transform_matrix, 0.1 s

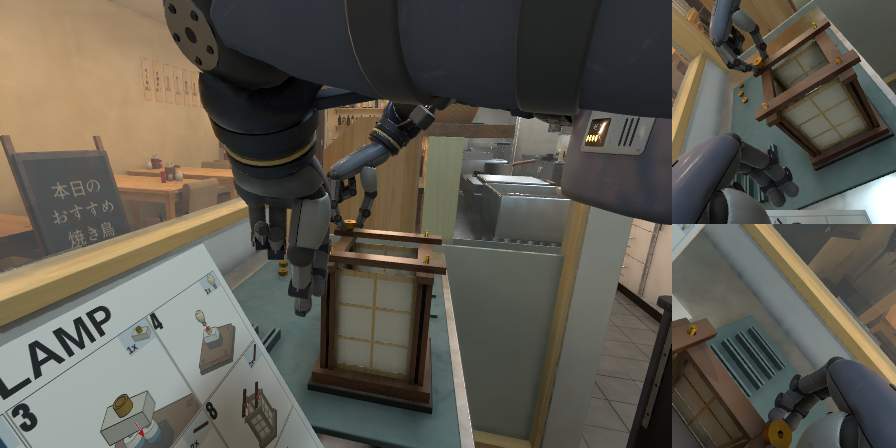R 484 -71 239, 0 0 -100, 99 16 0, 17, tips 15 31 125, 24 62 125, 6 64 125, -10 42 56, -22 42 51. L 521 229 244, 0 0 -100, 0 100 0, 20, tips 15 -29 124, 24 -65 125, 6 -64 125, -10 -40 66, -21 -39 60. Base. Camera 482 520 380, 4 -97 -24, -100 -5 2
right matrix: -0.155 0.988 -0.004 0.484 0.988 0.155 0.004 -0.071 0.005 -0.004 -1.000 0.239; gripper: 0.017; thumb: 0.015 0.031 0.125; index: 0.024 0.062 0.125; middle: 0.006 0.064 0.125; ring: -0.010 0.042 0.056; little: -0.022 0.042 0.051
left matrix: -1.000 0.003 -0.001 0.521 0.003 1.000 0.000 0.229 0.001 0.000 -1.000 0.244; gripper: 0.020; thumb: 0.015 -0.029 0.124; index: 0.024 -0.065 0.125; middle: 0.006 -0.064 0.125; ring: -0.010 -0.040 0.066; little: -0.021 -0.039 0.060
base: 0.000 0.000 0.000

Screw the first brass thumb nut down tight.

right matrix: 0.293 0.956 -0.006 0.485 0.956 -0.293 -0.002 -0.070 -0.004 -0.005 -1.000 0.238; gripper: 0.002; thumb: 0.017 0.046 0.120; index: 0.023 0.057 0.124; middle: 0.006 0.058 0.123; ring: -0.011 0.042 0.056; little: -0.021 0.041 0.051
left matrix: -1.000 0.003 -0.001 0.521 0.003 1.000 -0.001 0.230 0.001 -0.001 -1.000 0.244; thumb: 0.015 -0.029 0.125; index: 0.023 -0.064 0.126; ring: -0.010 -0.040 0.065; little: -0.021 -0.039 0.059
